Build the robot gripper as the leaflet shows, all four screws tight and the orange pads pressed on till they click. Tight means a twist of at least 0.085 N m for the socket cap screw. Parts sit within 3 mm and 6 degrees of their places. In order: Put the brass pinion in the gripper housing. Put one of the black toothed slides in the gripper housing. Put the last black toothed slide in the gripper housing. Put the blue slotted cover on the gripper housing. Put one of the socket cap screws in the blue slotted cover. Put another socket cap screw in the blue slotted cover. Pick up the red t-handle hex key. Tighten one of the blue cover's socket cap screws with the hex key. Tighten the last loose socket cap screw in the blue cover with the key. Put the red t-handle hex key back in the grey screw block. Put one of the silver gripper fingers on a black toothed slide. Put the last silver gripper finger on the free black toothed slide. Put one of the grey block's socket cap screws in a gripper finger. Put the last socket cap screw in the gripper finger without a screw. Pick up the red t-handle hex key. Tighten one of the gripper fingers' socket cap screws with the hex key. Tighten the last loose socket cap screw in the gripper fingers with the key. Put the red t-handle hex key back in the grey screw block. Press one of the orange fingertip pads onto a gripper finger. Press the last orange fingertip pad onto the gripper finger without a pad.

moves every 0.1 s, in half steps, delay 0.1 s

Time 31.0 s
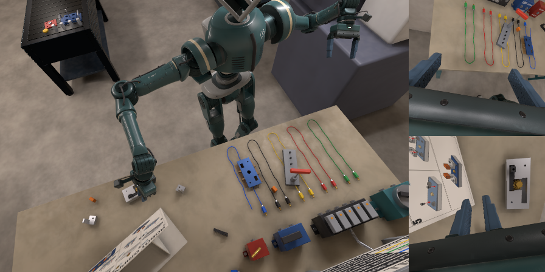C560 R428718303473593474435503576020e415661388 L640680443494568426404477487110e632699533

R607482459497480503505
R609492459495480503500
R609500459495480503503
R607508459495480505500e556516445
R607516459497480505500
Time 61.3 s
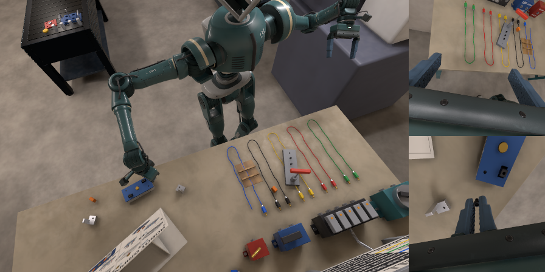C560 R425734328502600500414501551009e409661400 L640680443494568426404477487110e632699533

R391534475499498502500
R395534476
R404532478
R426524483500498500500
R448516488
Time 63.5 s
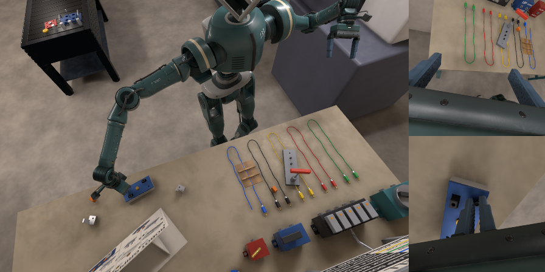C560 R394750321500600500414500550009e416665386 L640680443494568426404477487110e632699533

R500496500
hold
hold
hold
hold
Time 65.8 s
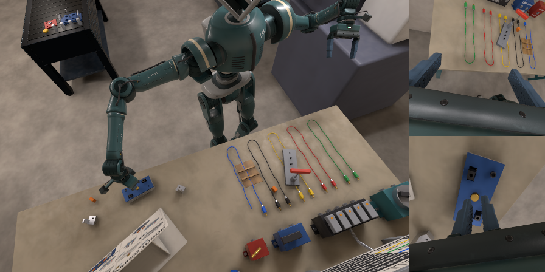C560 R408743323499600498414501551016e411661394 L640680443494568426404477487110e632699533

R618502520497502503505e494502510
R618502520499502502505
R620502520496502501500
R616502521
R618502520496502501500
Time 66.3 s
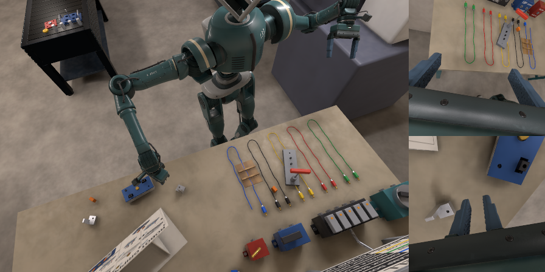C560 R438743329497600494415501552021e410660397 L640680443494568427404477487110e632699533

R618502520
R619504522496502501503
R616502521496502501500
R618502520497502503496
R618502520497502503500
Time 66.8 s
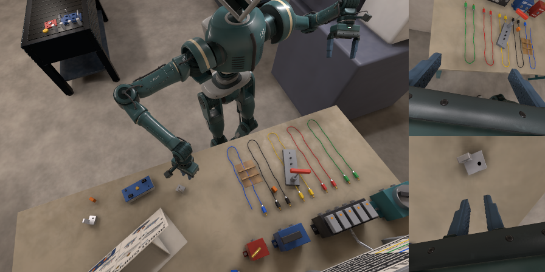C560 R469743335495599491416501554024e415663387 L640680443494568426404477487110e632699533

R618502520
R616502521496502501500e564522433
R616502521
R618502520496500501500
R619504522497502503505
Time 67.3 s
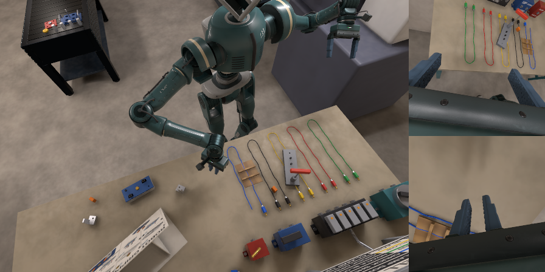C560 R499744341493599488416501555020e431670370 L640680443494568426404477487110e632699533

R616502521495502503500
R616500521e607520451
R618500520496500501497e611514458
R619500522496502501500
R617502523496502501500
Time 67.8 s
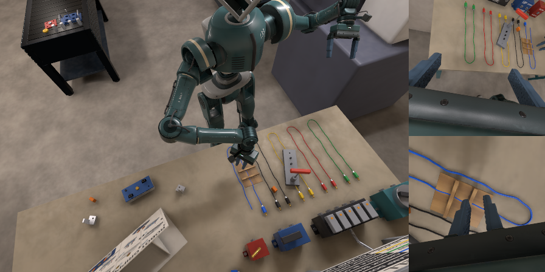C560 R530744347491598484417501556022e458676356 L640680443494568427404477487110e632699533

R619502522496502501500
R616502521495500503500
R616502521495500503500
R617500523496502501504
R617500523496502501500
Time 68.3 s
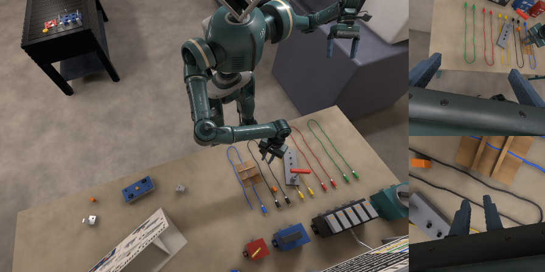C560 R560745353488597481418501557022e490680354 L640680443494568427404477487110e632699533

R614500521496502501500
R606500519496500501500
R584500514496500499500
R556500509
R527500502
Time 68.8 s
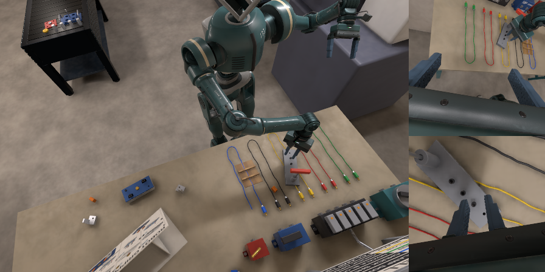C560 R586745358486597478419501558026e518681363 L640680443494568427404477487110e632699533

R510500500500500500503
hold
R500500500500500500497
hold
hold
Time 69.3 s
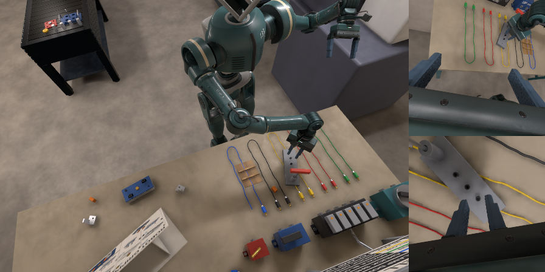C560 R589745358486597478419501558024e522681366 L640680443494568426404477487110e632699533

hold
R498518499
R498536499500498500500
R497542497
R497532497
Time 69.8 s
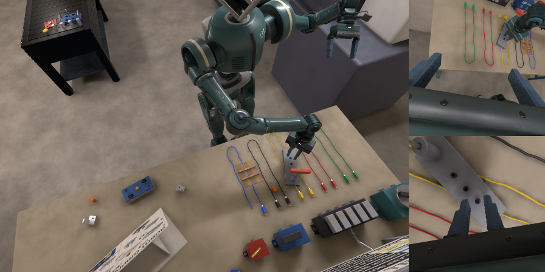C560 R588750358486597478418501557023e522683366 L640680443494568426404477487110e632699533

R500518498
hold
hold
R500500500500500500477
hold
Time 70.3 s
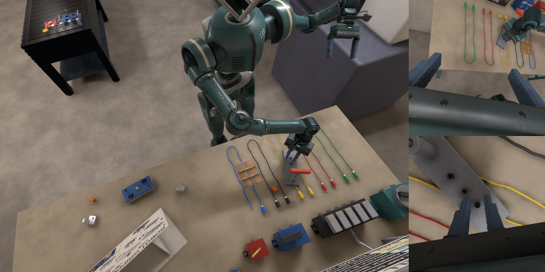C560 R588753358486597478418501557023e522685367 L640680443494568426404477487110e632699533

hold
hold
hold
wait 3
R498480500
R494460499
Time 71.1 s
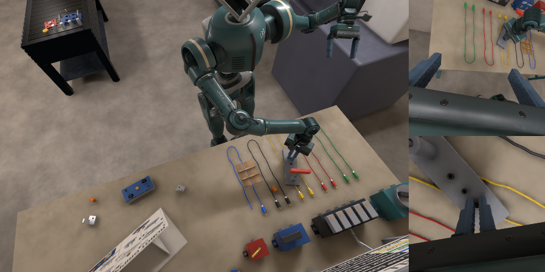C560 R588753357486597478418501557009e522685367 L640680443494568426404477487110e632699533

R472454495
R444462489
R414470484500502500500e417478455
R396476480
R384478479
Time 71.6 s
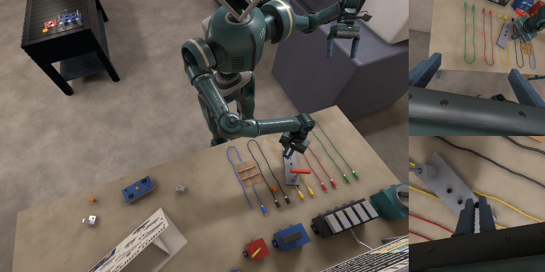C560 R578743356487597477418502558009e511680359 L640680443494567426404477487110e632699533

R382482480502502501500
R384482479
R383484477500504502500
R383488477
R381490478
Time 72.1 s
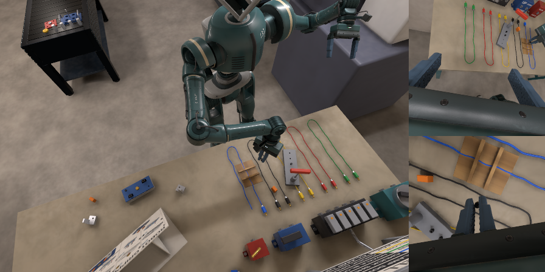C560 R548738350486597478419502559009e481676352 L640680443494567426404477487110e632699533

R381494478
R381496478500502502500
R381498478
R382500480500502500500
R382502480500502500500
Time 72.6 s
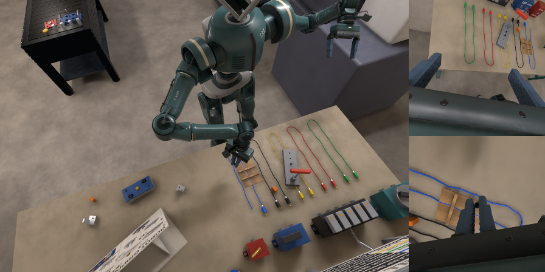C560 R517737344486596478420502560009e450673358 L640680443494567426404477487110e632699533

R383500477
R383500477500502502500
R382502480500504502500
R382504480
R381504478500502500500
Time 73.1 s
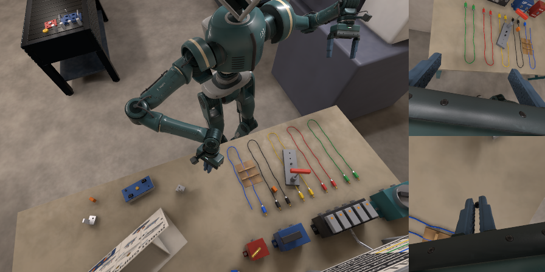C560 R486737338485597479421501562009e425667375 L640680443494568426404477487110e632699533

R383506477
R383508477500502500500e456482564
R384512479e461488561
R382514480500502500500
R384514479
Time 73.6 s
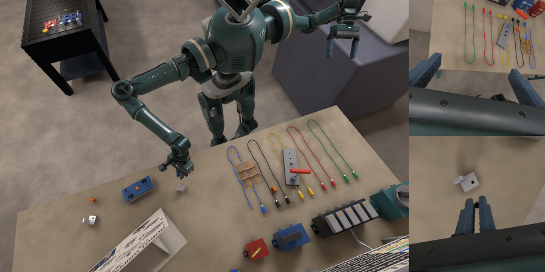C560 R456739332485597479422501563009e412662393 L640680443494568426404477487110e632699533

R382518480500502502500
R388516478
R396516480500502500500
R418512485e495504512
R444508491
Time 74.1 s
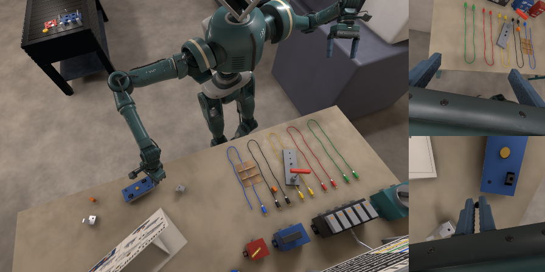C560 R426743326485597480423501564009e408659401 L640680443494568426404477487110e632699533

R472504495
hold
hold
hold
hold
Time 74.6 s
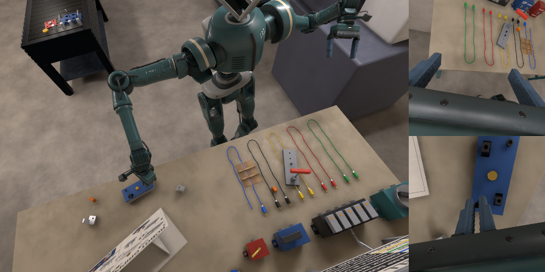C560 R419744325484597479423501564009e408660402 L640680443494568426404477487110e632699533

hold
R502504500
R502508501
R500510502
R500510502
R500510502
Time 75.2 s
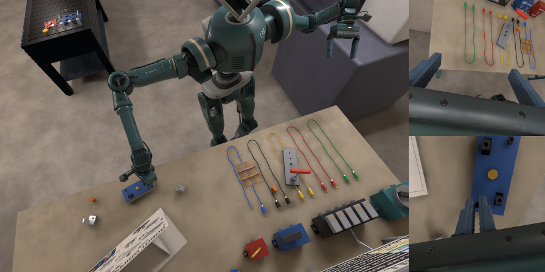C560 R419746325484597479423501564009e408660401 L640680443494568426404477487110e632699533

R500510500
R500510500
R500510500
R500510500
R500510500
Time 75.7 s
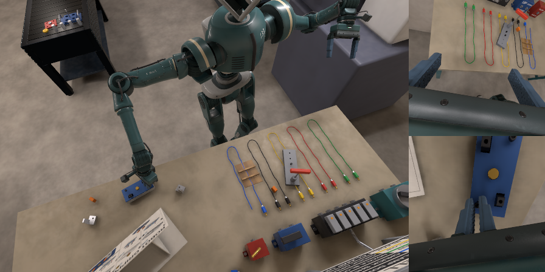C560 R419749325485597479423501564009e409660400 L640680443494568426404477487110e632699533

R500510500
R500508500
R500500500
hold
hold
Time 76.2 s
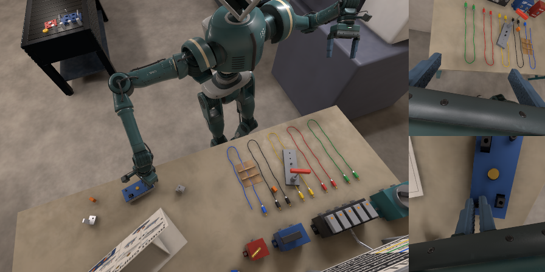C560 R419749325484597479423501564009e409660400 L640680443494568426404477487110e632699533

hold
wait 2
R500500500500500500514
R500500500500500500507
hold
hold
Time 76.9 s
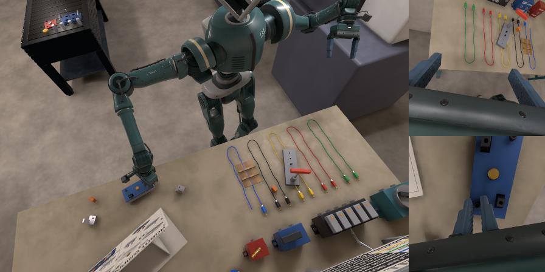C560 R419749325484597479423501564017e409660400 L640680443494568426404477487110e632699533

hold
hold
R500480500
R504460499
R518448500500494502500
R537448501502486501500
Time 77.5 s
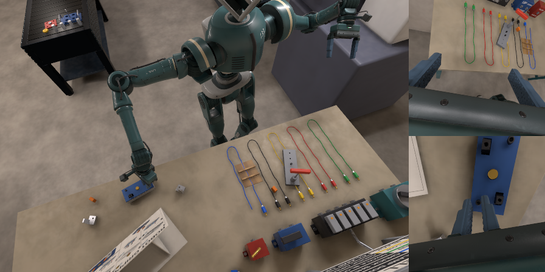C560 R420744325484597479423501564016e408659401 L640680443494568426404477487110e632699533

R562444501502478501500
R582440500504470501500
R595438501505466503500
R597438501505466503500
R597440501504464501500
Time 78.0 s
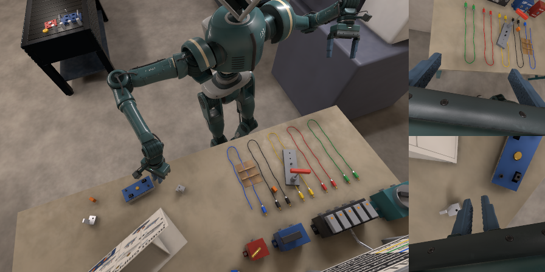C560 R439729326487597479410498544016e408659401 L640680443494568426404477487110e632699533

R599444500506464501505
R603450501507462502500
R607456500507460502500
R610464502505460503500
R612472503507460502500
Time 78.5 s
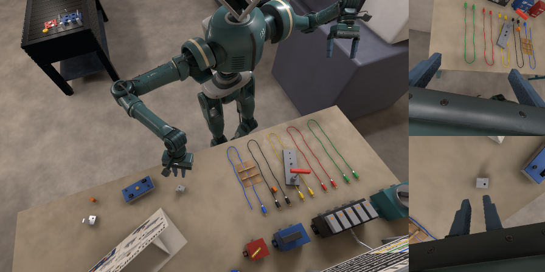C560 R465715326492598480401494510021e413661390 L640680443494568427404477487110e632699533

R614480503507460502500
R614488501506458501505
R614494501504458501500e563506431
R614498501505458503503e570500433
R614498503505458503500e579504437
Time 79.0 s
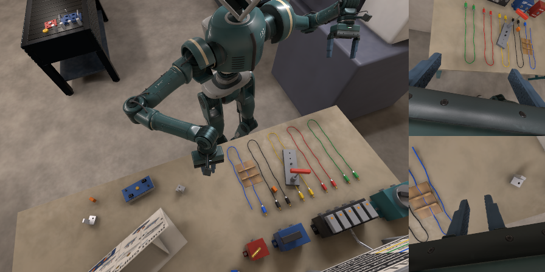C560 R495711327497598483404493473029e427665372 L640680443494568426404477487110e632699533

R616502504507458502503e586508440
R614502505507458502500
R614502503504456501500
R614504503504458501500
R614506503505458503504
